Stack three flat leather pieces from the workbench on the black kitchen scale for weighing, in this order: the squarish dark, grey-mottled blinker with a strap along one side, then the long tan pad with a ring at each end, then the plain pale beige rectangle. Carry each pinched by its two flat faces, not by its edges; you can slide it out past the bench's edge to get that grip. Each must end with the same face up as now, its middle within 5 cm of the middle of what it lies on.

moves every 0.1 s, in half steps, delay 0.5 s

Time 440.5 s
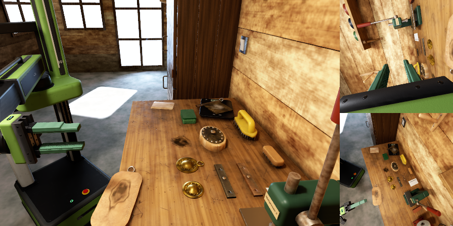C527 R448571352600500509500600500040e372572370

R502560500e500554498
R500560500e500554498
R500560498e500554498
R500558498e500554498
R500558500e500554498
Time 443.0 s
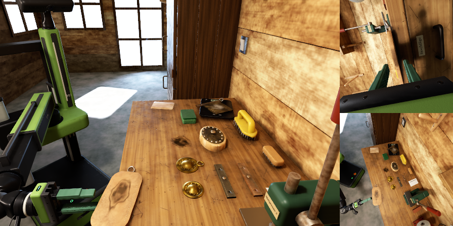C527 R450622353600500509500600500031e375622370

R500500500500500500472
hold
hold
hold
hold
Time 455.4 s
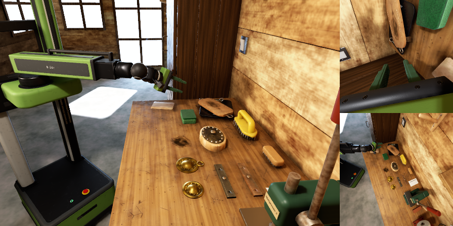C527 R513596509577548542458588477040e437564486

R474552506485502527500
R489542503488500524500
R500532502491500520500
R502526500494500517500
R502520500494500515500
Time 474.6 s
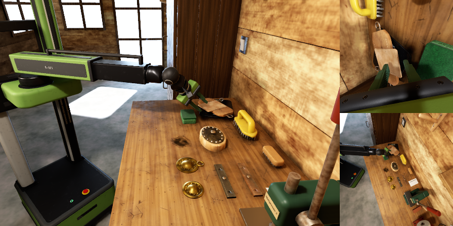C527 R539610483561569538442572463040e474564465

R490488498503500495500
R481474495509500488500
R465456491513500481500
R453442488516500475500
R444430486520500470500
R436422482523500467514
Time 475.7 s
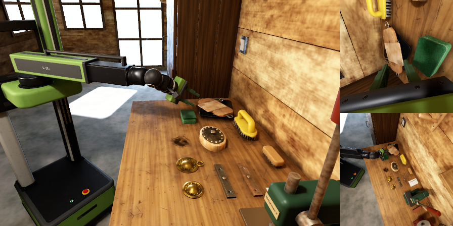C527 R527597480573550546458587473042e455564458

R455450483513500483500
R474468489507500489500
R488484497503500495500
R498494500
hold
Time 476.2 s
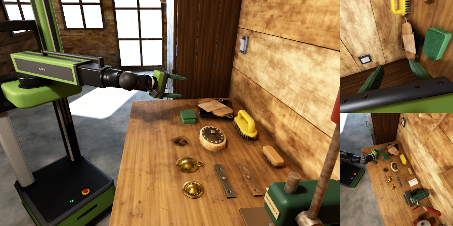C527 R511580475582524552480597487070e434564451

hold
hold
hold
hold
hold
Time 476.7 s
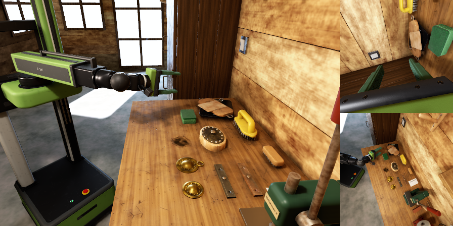C527 R508576473583518553485598490070e431564450

hold
hold
hold
hold
hold
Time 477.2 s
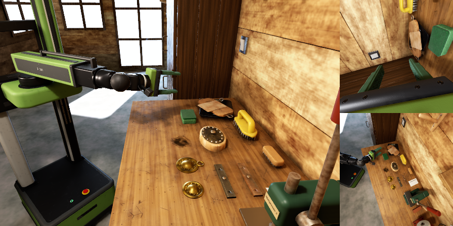C527 R508576473583518553485598490070e431564450

hold
hold
hold
hold
hold
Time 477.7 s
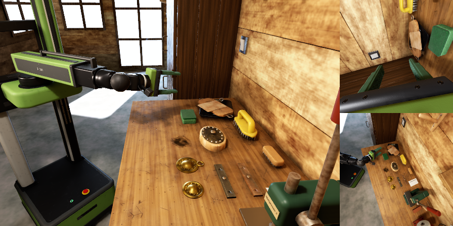C527 R508576473583518553485598490070e431564450

done
